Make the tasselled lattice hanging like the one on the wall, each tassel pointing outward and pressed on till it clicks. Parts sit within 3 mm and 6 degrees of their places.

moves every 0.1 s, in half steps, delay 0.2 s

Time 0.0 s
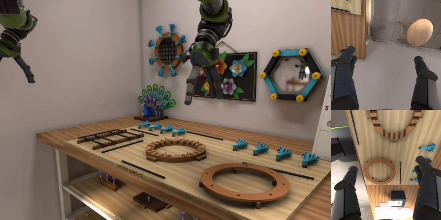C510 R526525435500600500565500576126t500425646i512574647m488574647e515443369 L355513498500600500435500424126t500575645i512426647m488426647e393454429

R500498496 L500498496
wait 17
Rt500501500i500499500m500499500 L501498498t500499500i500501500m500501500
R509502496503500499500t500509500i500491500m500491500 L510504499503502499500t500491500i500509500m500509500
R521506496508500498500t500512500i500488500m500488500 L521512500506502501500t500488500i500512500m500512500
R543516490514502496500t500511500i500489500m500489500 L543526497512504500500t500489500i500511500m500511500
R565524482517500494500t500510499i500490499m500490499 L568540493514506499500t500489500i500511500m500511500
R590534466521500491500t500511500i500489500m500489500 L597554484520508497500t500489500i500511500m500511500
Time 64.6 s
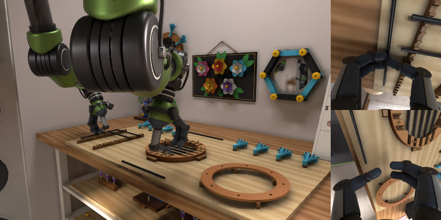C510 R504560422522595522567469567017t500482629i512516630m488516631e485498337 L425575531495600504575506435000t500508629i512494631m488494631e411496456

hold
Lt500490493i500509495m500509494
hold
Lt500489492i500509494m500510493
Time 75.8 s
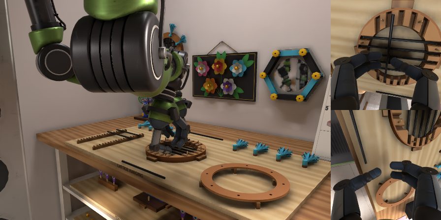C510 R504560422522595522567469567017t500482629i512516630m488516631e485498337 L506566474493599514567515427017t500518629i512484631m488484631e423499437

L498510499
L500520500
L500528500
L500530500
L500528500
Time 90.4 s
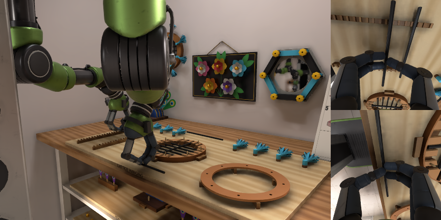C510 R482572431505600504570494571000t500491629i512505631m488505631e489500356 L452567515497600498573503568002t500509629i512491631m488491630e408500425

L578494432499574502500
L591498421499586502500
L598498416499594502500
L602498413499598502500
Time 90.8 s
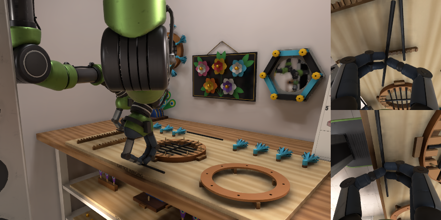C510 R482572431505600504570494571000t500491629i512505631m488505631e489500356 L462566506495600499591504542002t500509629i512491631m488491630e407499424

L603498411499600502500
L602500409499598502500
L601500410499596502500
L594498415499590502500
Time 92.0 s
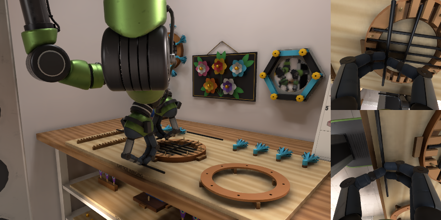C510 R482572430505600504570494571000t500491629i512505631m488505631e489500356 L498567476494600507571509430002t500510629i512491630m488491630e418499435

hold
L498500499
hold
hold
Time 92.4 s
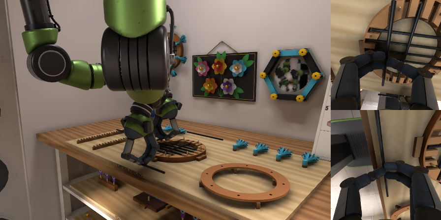C510 R482572430504600504570494571000t500491629i512505631m488505631e489500356 L498568476495600507571509430002t500510629i512491630m488491630e418499436

L498506499
L498514499
L498520499
L498522499
L498522499
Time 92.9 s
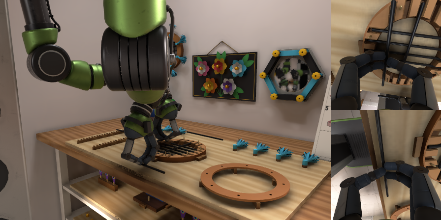C510 R482572430505600504570494571000t500491629i512505631m488505631e489500356 L498569476495600507571509430002t500510629i512491630m488491630e418499436

L500520500
L499516497
L501512498
hold
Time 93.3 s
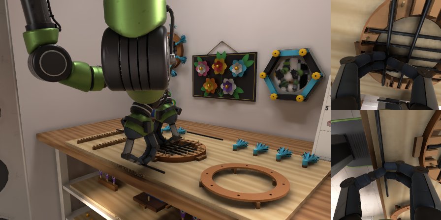C510 R482572430505600504570494571000t500491629i512505631m488505631e489500356 L498573476494600507571509430002t500510629i512491630m488491630e419499436

hold
L498500499
hold
hold
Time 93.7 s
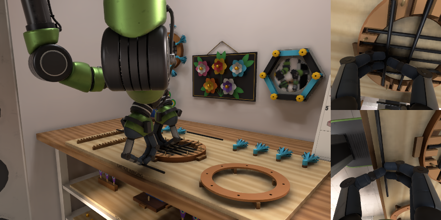C510 R482572430505600504570494571000t500491629i512505631m488505631e489500356 L498574476495600507571509430002t500510629i512491630m488491630e419499436

Lt500497499i500504498m500503499
L498498499t500499499i500501499m500501499
Lt500501500i500499500m500499500
Lt500502500i500498500m500498500
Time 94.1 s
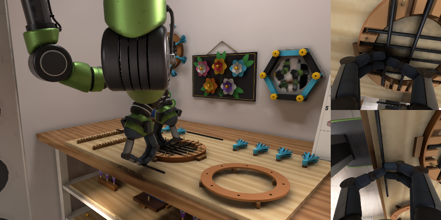C510 R482572430504600504570494571000t500491629i512505631m488505631e489500356 L498574476495600507571509430002t500510629i512491630m488491631e419499436

L499496497t500503500i500497500m500497500
L499494497t500504500i500496500m500496500
L501488498t500506500i500495500m500495500
R498498499 L500482500i500496500
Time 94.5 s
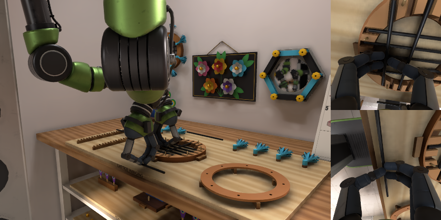C510 R482572430504600504570494571000t500491629i512505631m488505631e489500356 L498574476495600507571509430007t500513629i512488630m488488631e419499436

R498492499 L500470500
R498482499 L496460502500502500500
R498468499505502496500 L487460511501512503500i500499500
R500456500507504492500 L477466524501524503500
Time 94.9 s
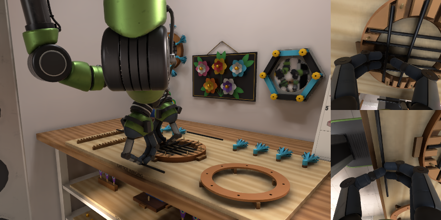C510 R482572431504600504570494571000t500491629i512505631m488505631e489500356 L498571476495600507571509430017t500518629i512484631m488484631e419499436

R505458507507512492500 L462480543502542504500
R511466520503524495500 L448488563505558503500
R520480537499540502500 L432496583507574504500
R528490553496556507500 L421498598509586505500
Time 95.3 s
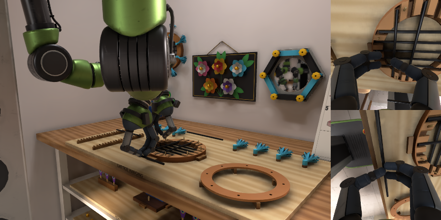C510 R482566431508599507573489568000t500491629i512505631m488505631e489500353 L494566480494599509560510420017t500518629i512484631m488484631e419499437

R536496566496572507500 L413500605510594503500
R540498576498582503500 L408500606511598504500
R542498579499588502500 L405498607520600502500
R544498580500590500500 L406498605525600500500
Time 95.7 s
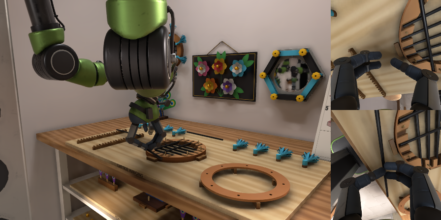C510 R487564440507600503591492542000t500491629i512505631m488505631e489499359 L482566496499599516517515403017t500518629i512483631m488484631e421498441

R544498580501592498500 L409498604522598498500
R546498581501592498500 L414498598514592499500
R545498583501592498500 L424498586506580501500
R545498583501590498500 L437498570501566503500
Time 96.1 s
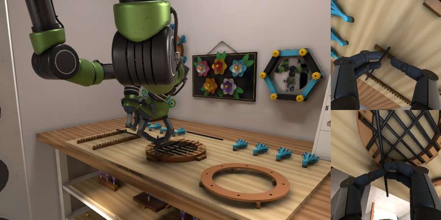C510 R494564453508600498599492493000t500491629i512505631m488505631e491498367 L468566514512596524464527410017t500518629i512483631m488484631e420498444

R541498574501582498500 L456500549497546505500
R536498562501570498500 L473502531497528505500
R526500547501554498500 L488506514497514505500
R519506531501538498500 L495508504
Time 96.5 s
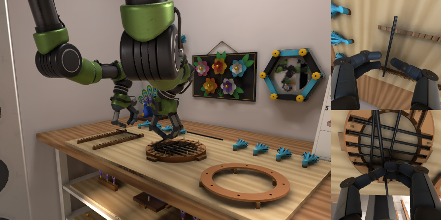C510 R501564466507600494584491447000t500491629i512505631m488505631e493497375 L458566525519596519436526428017t500518629i512483631m488484631e420497450

R511508518501522498500
R505510507
R501508503
R500506500
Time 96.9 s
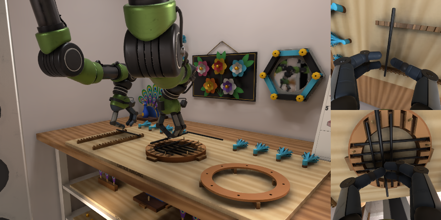C510 R504565472506600493571491430000t500491629i512505631m488505631e495495380 L457567526518597517432524431017t500518629i512483631m488484631e421496452

hold
hold
hold
hold
hold
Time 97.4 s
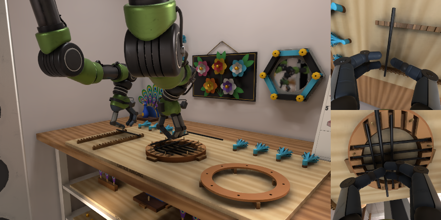C510 R504566472506600493571491430000t500491629i512505631m488505631e495495380 L457567526517597517432524431017t500518629i512483631m488484631e421496452

hold
L501498498
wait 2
R499506497502502501500 L501508498
R499514497 L504518498499502502500
R500522496 L505526498498502503500
R500526496 L504528500
R499526497 L504526500498502503500
R499522497 L501522498
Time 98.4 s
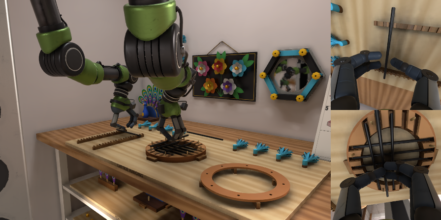C510 R504568472506600493570491429000t500491629i512505631m488505631e495495380 L458570526517597516432523431017t500518629i512483631m488484631e422496453

R499518497 L501516498
R499514497 L499510497
hold
R499504497
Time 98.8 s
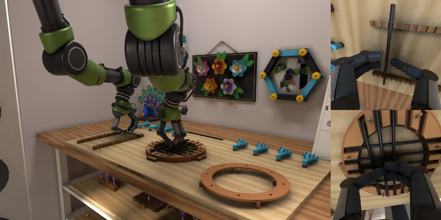C510 R504572472506600493570491429000t500491629i512505631m488505631e495495381 L458574527515598515431522431017t500518629i512483631m488484631e423495455

hold
hold
hold
Rt500508495i500492495m500492495 L500498500t500496500i500505500m500505500
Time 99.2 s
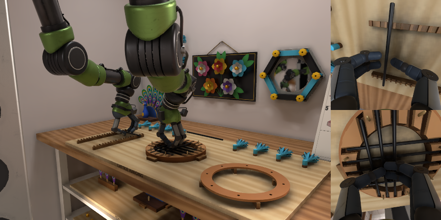C510 R504573472506600493570491429000t500491629i512505631m488505631e495495381 L458575526515598515431522431017t500518629i512483631m488484631e423495455

R499496497t500501500i500499500m500499500
Rt500498500i500502500m500502500 Lt500496500i500505500m500505500
Rt500497500i500503500m500503500 L498498499t500496501i500505500m500505500
R501496498t500495500i500505500m500505500 Lt500496500i500505500m500505500
R501494498t500492500i500510500m500511500 Lt500495500i500505500m500505500
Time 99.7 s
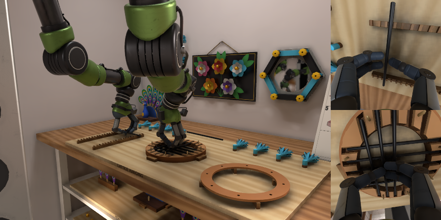C510 R504573472506600493570491429000t500490629i512506631m488506631e495495381 L458575527515598515431522431008t500514629i512488631m488489631e423495455

R501488498t500494500i500509500m500509500 Lt500499500i500502500m500501500
R499482497 Lt500498498i500501498m500502498
R499470497t500499500 Lt500496496i500503497m500503497
R499460497 Lt500494496i500504497m500505497
